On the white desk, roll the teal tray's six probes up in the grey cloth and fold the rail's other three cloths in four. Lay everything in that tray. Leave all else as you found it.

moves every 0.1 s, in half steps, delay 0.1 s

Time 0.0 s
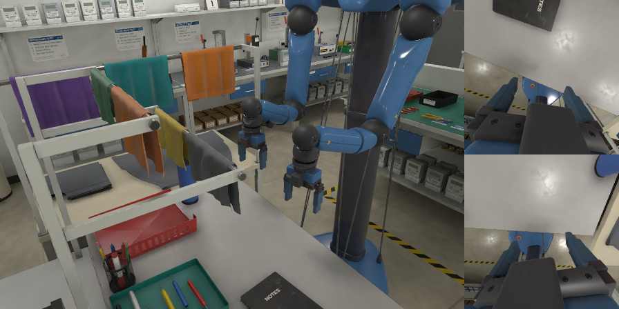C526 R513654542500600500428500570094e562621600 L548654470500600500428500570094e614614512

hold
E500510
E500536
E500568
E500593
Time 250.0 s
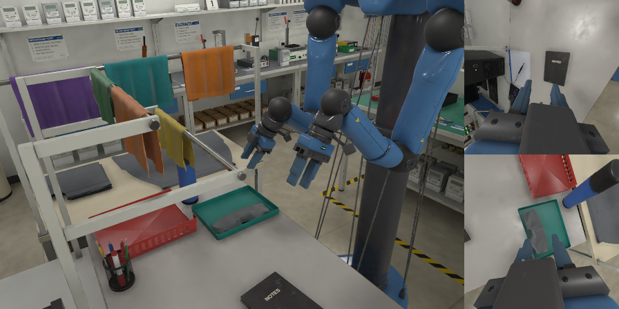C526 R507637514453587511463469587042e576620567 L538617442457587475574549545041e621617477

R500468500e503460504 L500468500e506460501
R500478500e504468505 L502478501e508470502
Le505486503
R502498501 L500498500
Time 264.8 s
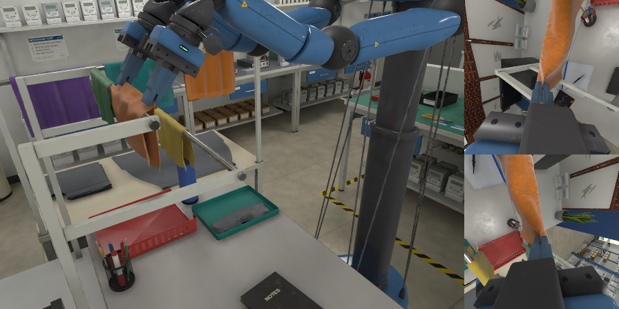C526 R436544439449580469432440459003e517533508 L460545401448580469568561541003e557531448

hold
hold
hold
hold
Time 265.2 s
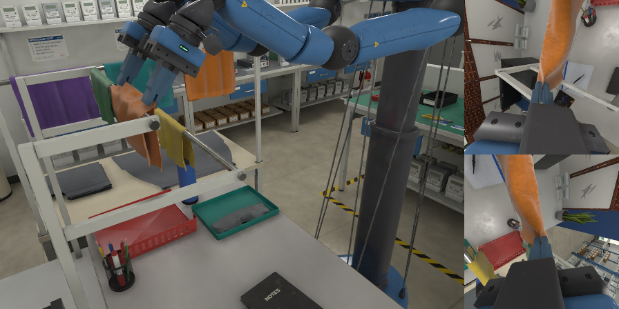C526 R436544439449580469432440459003e517533508 L460545401448580469568561541003e557531448

R505488503500500500492 L505488503500500500492
R511478509 L510478506
R515474510 L514474508
R515476510499500502500 L516476509499500502500
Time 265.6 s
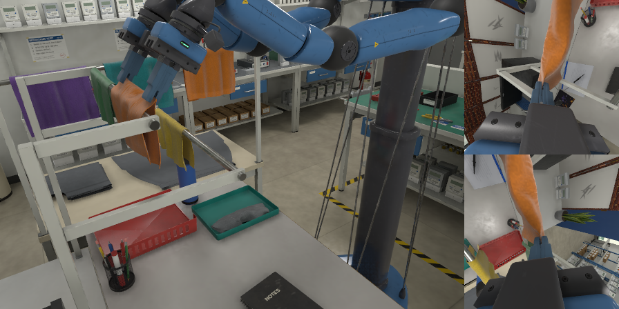C526 R437542440449580469432440459003e517533508 L461543401448580469568561541003e557532448

R517478511 L516478509
R519482511 L516482509
R517486510 L517486510
R517490511499500502500 L519488511
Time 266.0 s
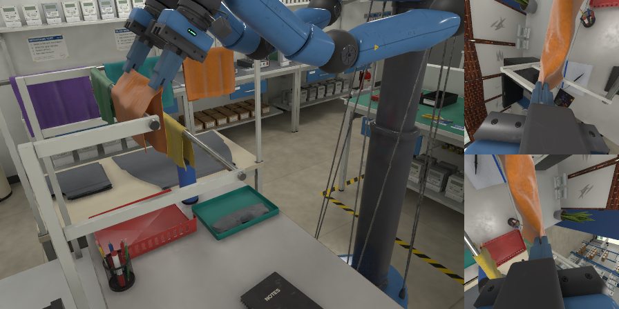C526 R441538442448579468432439459003e518536508 L464538403447579468567561541003e557534448

R520492513 L519490511499500502500
R522492514498500503500 L520492513498500503500
R524492515498500503500 L524494515497500505500
R525494516498500503500 L525494516497500505500
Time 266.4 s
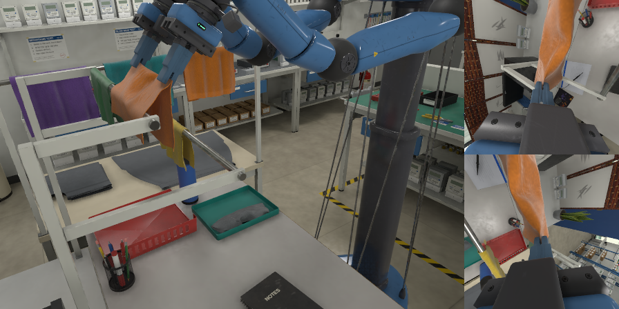C526 R445536445446578468433437460003e519541509 L468536405446578468567563540003e558539449

R527494517498502503500 L527494517498500503500
R529496518498502503500 L527496517498500503500
R529496518498500503500 L529496518498500503500
R529496518498500503500 L531496519498500503500
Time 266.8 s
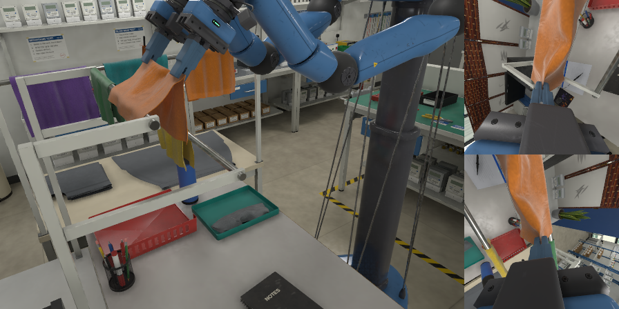C526 R450535448444576467435435461003e521548509 L474535409443575466564566539003e560547450

R530496521498500503500 L531496519496500503500
R530496521498500503500 L531496519496500503500
R531496519498500503500 L530496521498500503500
R531498519498500503500 L530500521498500503500
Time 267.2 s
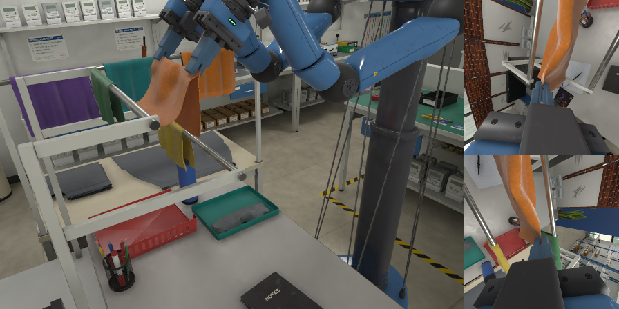C526 R457534453442573465437432462003e524554510 L481534413442573465563568538003e561553452

R531498519497500505500 L531500519497500505500
R530500521497500505500 L531500519497500505500
R531502522497500505500 L532502520497500505500
R533504523497500505500 L533504523497500505500
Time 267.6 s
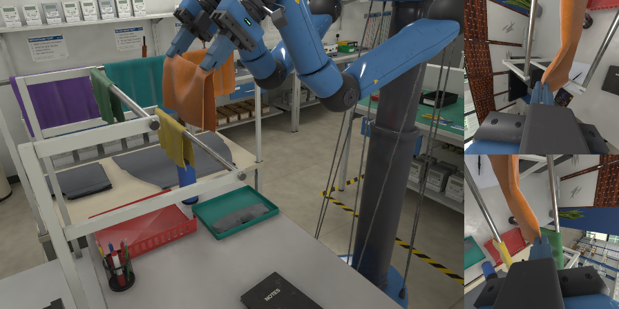C526 R463534457439571464439429464003e527560511 L487534417439570463560571536003e564560454

R533506523497500505500 L533506523497500505500
R533506523497500505500 L533506523497500505500
R535508524497500505500 L534508526497500505500
R535512524497500505500 L534510526497500505500
